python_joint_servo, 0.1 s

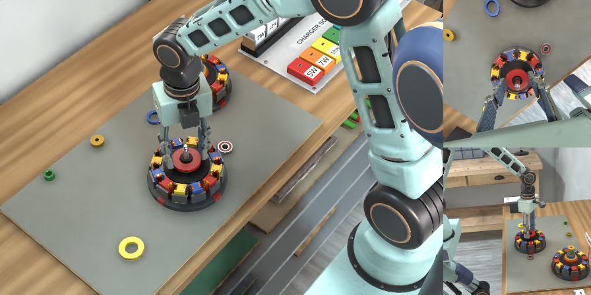R joints 6 22 13 114 -6 45 41, 461 40 96, -1 1 -100, -51 -86 -1, 56. Torso joints 306. Base. Camera -117 623 1106, 41 -49 -77, -77 -64 0
arm.servo_j([0.112, 0.389, 0.235, 1.989, -0.111, 0.782, 0.717])
arm.gripper.move(0.056)
torso.move(0.306)
base.move(0.000, 0.000, 0.000)

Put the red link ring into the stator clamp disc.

arm.servo_j([0.109, 0.398, 0.232, 1.993, -0.114, 0.769, 0.719])
arm.gripper.move(0.047)
